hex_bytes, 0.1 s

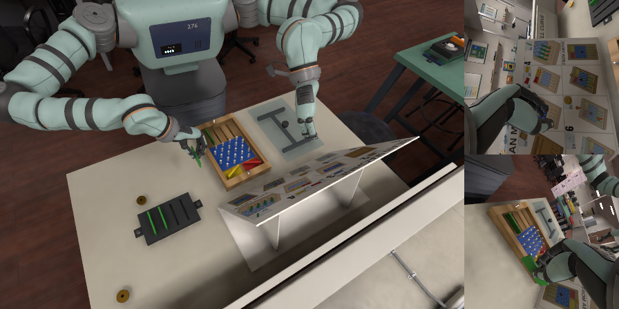R -80 553 368, 13 96 -23, 87 0 49, 0, tips 13 35 105, 18 47 105, 4 46 106. L 206 429 363, 47 88 -6, 14 0 99, 14, tips 12 -26 105, 18 -52 105, 4 -52 105. Base. Camera 653, 4 83 56, 100 -4 0

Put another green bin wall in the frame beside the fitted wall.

8B78E17E27F67EA7F9FFF800800800800800800800800800800800800800800800D5E800800800800800800800800800800800800
